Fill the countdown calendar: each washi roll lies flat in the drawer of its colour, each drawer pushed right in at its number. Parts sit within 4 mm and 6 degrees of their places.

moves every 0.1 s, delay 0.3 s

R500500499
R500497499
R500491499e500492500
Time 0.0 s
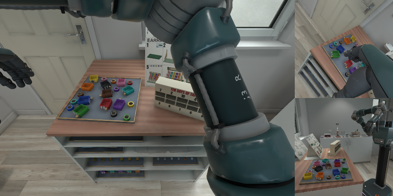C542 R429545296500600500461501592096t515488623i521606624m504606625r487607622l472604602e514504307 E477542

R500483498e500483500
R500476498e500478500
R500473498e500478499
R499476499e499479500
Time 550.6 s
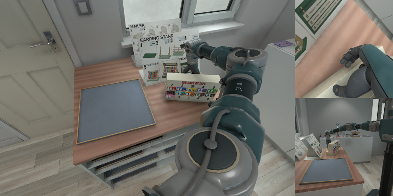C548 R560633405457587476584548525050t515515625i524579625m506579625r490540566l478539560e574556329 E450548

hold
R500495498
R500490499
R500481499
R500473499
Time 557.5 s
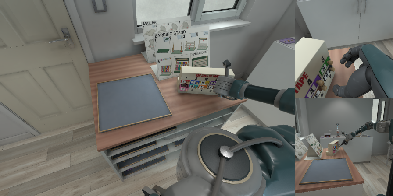C548 R607622376506577564600499492051t515514625i524581626m506579625r490540566l478539560e608551278 E450548

Ri496509497m501491471
hold
Rm500500496
hold
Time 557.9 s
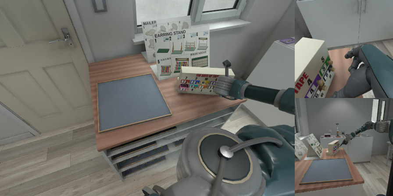C548 R607622376506577564600499492069t515491624i516604624m506544582r490540566l478539560e608551278 E450548

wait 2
R499500500t500504501i500496501
R500500500t500512502i500487502
R501502501t500517502i500482502
R502503502t500514501i500485501
R503503502t500510500i500488500
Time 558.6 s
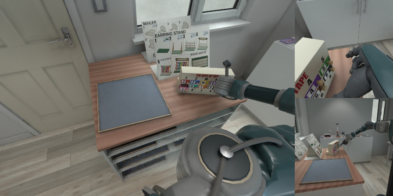C548 R607622376506577564600499492071t515489623i515605624m506544575r490540566l478539560e608551278 E450548

R503503502t500510500i500489500
R503504502t500511500i500489500e500506503
R503504503t500510500i500488500
R503504502t500509500i500489500
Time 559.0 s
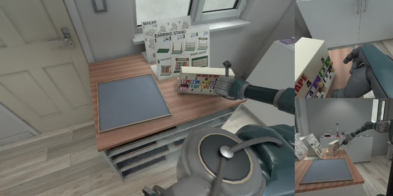C548 R609624377506577564600499492043t515506625i515585626m506544575r490540566l478539560e608551279 E450548

R503504502t500509500i500494500
R503503502t500503500
R502503502t501509498i501488497m500500498r500500499l501500499
R503504502t500502500i500498500m500500499r499500500l501500500
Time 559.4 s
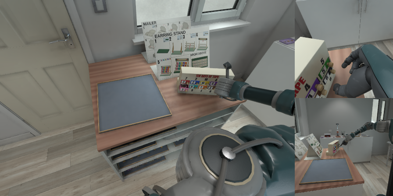C548 R611626378506577564600499492024t515518625i515570626m506544575r490540566l478539560e608553280 E450548

R503504503t500505499i500496499
R503503502t501512497i501491497m500500498r500500498l500500498
R502503502t499501500i499503500m500500501r501500500l500499500
R502502501t499497501l500500501
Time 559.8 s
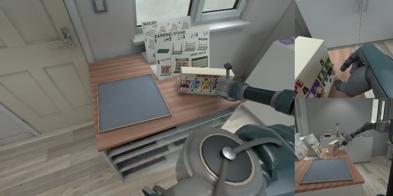C548 R612628379506577564600499492011t516527624i516562625m506543573r490540566l479539559e608554281 E450548

R501501501r500500501l500500501
hold
hold
hold
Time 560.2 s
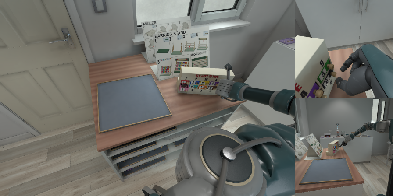C548 R614629380506577564600499492009t515530624i515563625m506544574r491540566l479539559e608554282 E450548

R498500500
R499501502
R499502505
R499502507
R499503508
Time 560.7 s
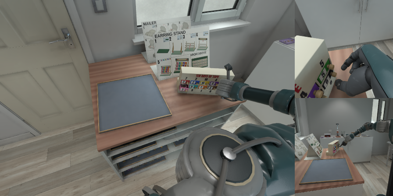C548 R614630380506577564600499492013t515527624i515566625m506544575r490540566l479539560e608554282 E450548

R500503508500501500500t500504500i500499500
R500502506t500506500i500497500
R499501504
Rt500505500i500497500
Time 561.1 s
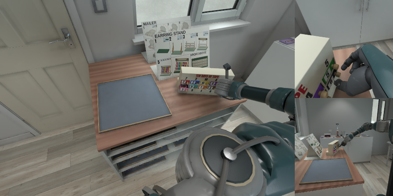C548 R614631383506577564600500492013t515527624i515566625m506544575r490540566l479539560e607555285 E450548

Rt500504500i500496500
Rt501500500
Rt500499500i500496501
Ri500496501
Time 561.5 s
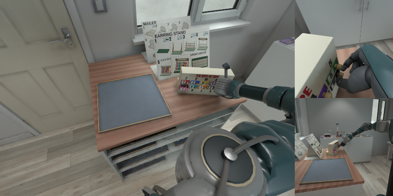C548 R614632385506577564600500491005t515534625i515563625m506543574r490540566l479539560e606555287 E450548

Ri501495500
Ri501492499
Rt501507498i502492497
Rt502518494i503483493m500500497r500501498l500500498
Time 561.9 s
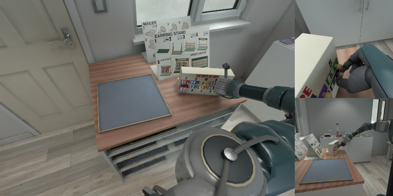C548 R614632385506577564600500491003t515533625i516558626m506543574r490540566l479539560e606555287 E450548

Rt503528489i505475487r500500497l501500497
Rt503529488i505473486m500500497r500500497
Rt503528488m500500497r500500497l501501497
R498498499m500500497r500500497
